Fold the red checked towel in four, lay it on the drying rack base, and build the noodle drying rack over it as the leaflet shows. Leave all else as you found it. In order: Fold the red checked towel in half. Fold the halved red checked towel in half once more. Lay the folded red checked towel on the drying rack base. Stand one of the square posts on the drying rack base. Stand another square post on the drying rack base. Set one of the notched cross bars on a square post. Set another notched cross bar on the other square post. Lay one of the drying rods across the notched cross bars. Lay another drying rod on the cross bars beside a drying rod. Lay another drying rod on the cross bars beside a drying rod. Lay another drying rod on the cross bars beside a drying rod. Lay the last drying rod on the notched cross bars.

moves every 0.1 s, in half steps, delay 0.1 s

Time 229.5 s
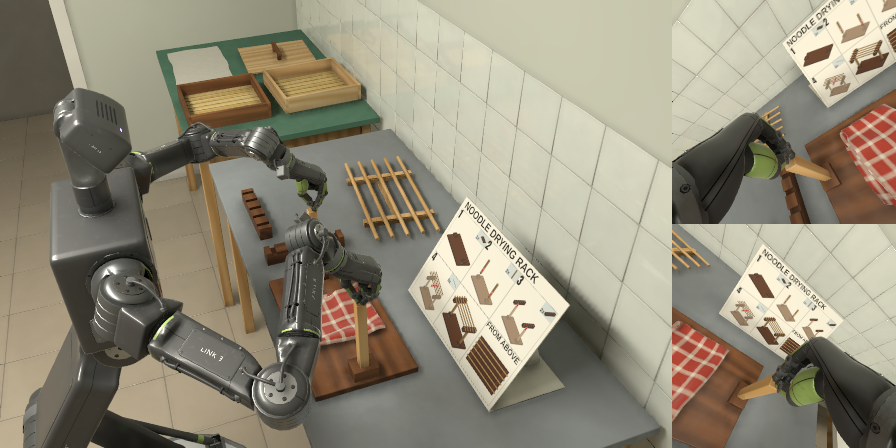C536 R505731499503600501594497533000t515541623i523548624m505548625r490541560l479541555e472711419 L477733585502600501406502466000t514453621i522454623m506452624r490457557l478458552e402710627

R501546498t505534481i495485493m499485490r500501499l500500499 L499550502l500500499e491510501
R499550497t505534481i495485493m497485490r500501497l500500498 L499554502t506469481
R508504503499500502500i496485492 L508504503499500502500
Rm498485490r500501497l500501498
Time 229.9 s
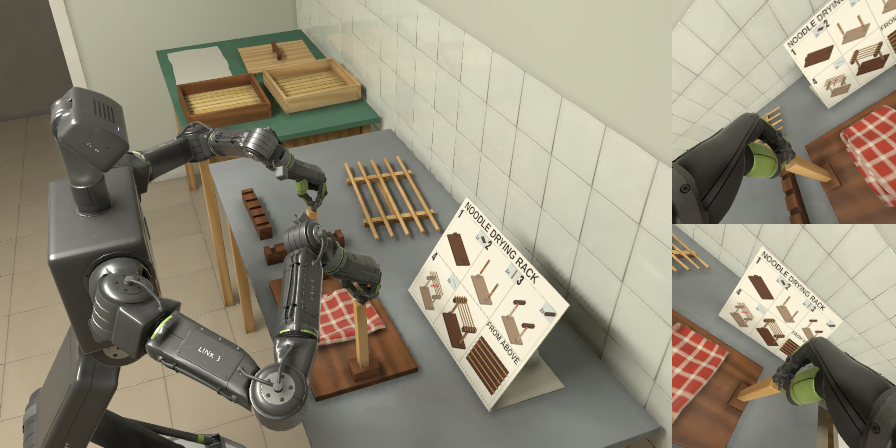C536 R505731499503600502594496533000t515545622i523547624m506548624r490542559l478541553e472711419 L476733585503600501406503466000t514452622i523454623m506452623r490457556l478458551e401709628

Rt505532482i495483491l500501498
hold
hold
Ri495483491
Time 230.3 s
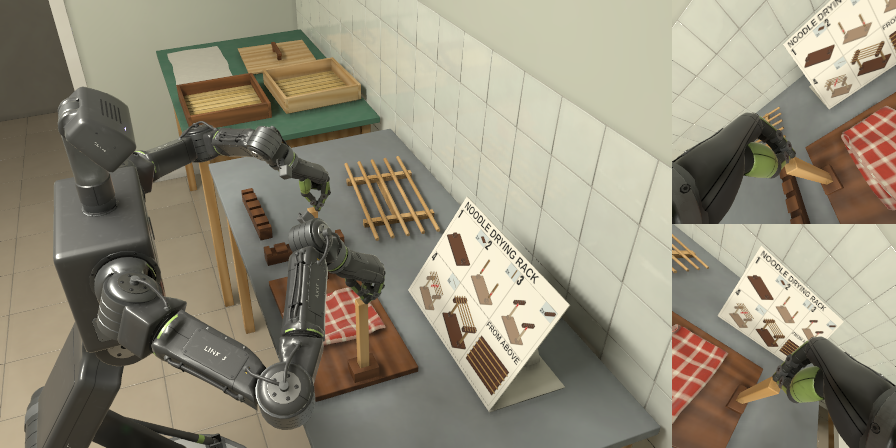C536 R506731500503600502594496533000t515547622i523548625m506548624r490543556l478542551e472711419 L478733585503600501406503466000t515452621i523453624m506452623r490457556l478458551e402709628

Rt505529481i495484491m498485490r500501499l500500499
R498504499t503522487i497488494m498489493r500501498l500501498 L498502499t505474485i496513493m498514492r500499498l500499499
R498496499t502514492i498492497m498493496r500501498 L498496499t502482490i498509496m499510495l500499498
R496486501t500506496i498498499m497497498r500501498l500501498 L498486499t505471481i496516492m498515491l500499499
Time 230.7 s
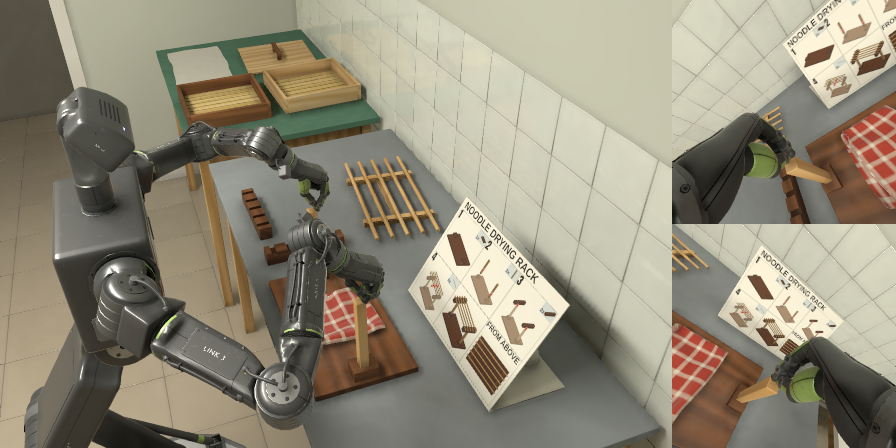C536 R506731499503600502594497533000t517547622i526547624m508548624r490544555l478542550e472711419 L478733585502600501406502466000t515452621i523452624m506451624r490457555l478458550e402709628

R492474504t499497500i498502501m498501501r500501498 L498470499i495516492m498516490l501500500
R485468507t500493501i500503501m501504502r500501499 L496458499t505472483i494514493m499516490r500500501
R473476518t499486502i502509502m501511503r500499501l501499503 L494460498i496516492l501501501
R458492530t499473503i502523503m501525504r500498505l501499505 L496468499m498516490
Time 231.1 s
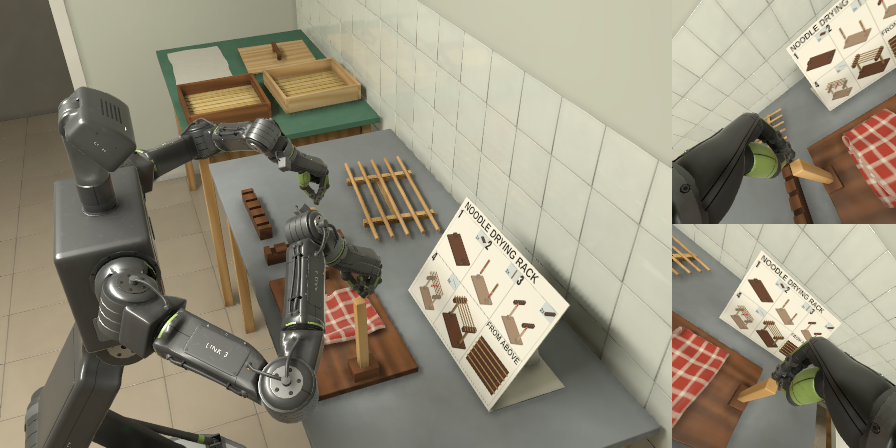C536 R504727501502600502594497533000t515544621i526551626m504549625r490544554l477543548e473709421 L478727585502600501406502466000t515450621i523453624m506452624r490457555l478458550e403707627

R442518545t499470502i500529501m501526501r500497512l501497507 L497480501
R430536554497498501500t500478500i499520499m501521499 Lt503479487i497511494m498512493r500499498l500499499
R422546558t500489500i498512498m501512498l500499503e517510559 Lt502486492i499507497m498508496l500499498
R422548559i498504498l500500502e519490553 L498498499t500494496i501503499m498504499r500499498
